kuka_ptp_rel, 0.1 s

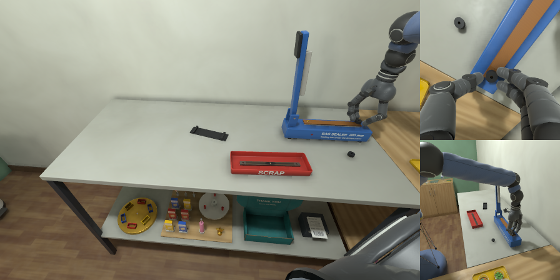R joints -1 114 -23 86 -68 25 86, 495 -931 103, 1 0 -100, 100 -1 1, 26, tips 0 -25 176, 15 23 178, -15 25 178. Torso joints 566. Camera 129 -46 591, 69 -32 -65, -42 -91 -1

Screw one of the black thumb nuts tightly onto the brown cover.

PTP_REL {A1 -0.75, A2 1.16, A3 -1.01, A4 0.44, A5 2.19, A6 0.87, A7 -10.12}
GRIP(33.3)
